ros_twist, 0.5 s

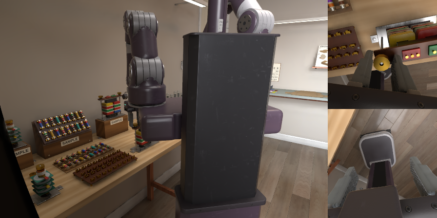R 336 -102 303, 0 0 -100, 0 -100 0, 94. L 379 230 152, 0 0 -100, 39 -92 0, 34. Base. Camera -638 240 498, 95 -15 -26, -16 -99 0

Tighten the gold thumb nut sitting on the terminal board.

right_twist: {linear: {x: 0.000, y: 0.000, z: 0.000}, angular: {x: 0.00, y: 0.00, z: 0.00}}
right_gripper: {position: 0.094}
left_twist: {linear: {x: -0.001, y: -0.002, z: 0.002}, angular: {x: 0.00, y: 0.00, z: 1.41}}
left_gripper: {position: 0.034}
cmd_vel: {linear: {x: 0.000, y: 0.000}, angular: {z: 0.000}}
